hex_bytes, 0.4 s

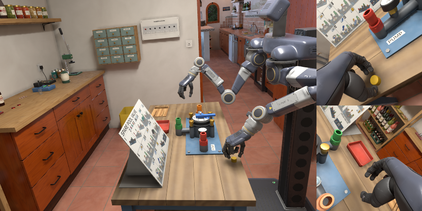R 144 494 1487, 0 100 0, -93 0 -37, 35, tips 15 22 124, 24 72 126, 6 72 125, -9 40 66, -22 39 60. L 300 632 952, 0 100 0, 99 0 -11, 35, tips 15 -22 124, 23 -72 126, 6 -72 125, -10 -40 66, -22 -39 60. Base. Camera 659, -3 34 94, 100 10 0

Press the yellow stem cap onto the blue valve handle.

800800800800800800A3B8008008008008008008008008008008008008008008007FF8038AD800800800A28800800800800800800800800800800800800800800800800800800
